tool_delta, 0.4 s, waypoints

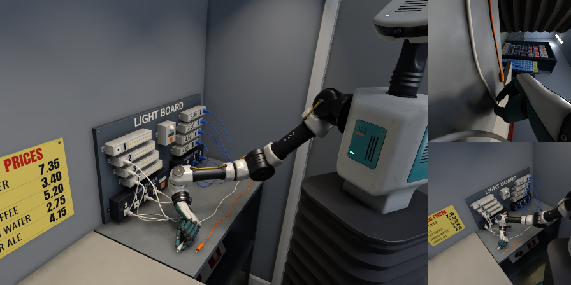R -69 688 752, -33 64 -69, 89 -3 -46, 0, tips 10 37 124, 16 58 126, 7 45 63, -10 43 56, -22 42 51. Base. Camera 701, 2 38 93, 100 -6 0

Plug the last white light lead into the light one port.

R500500500500500500502t500498500i499502500m500500500r500500500l500500500 B500500500
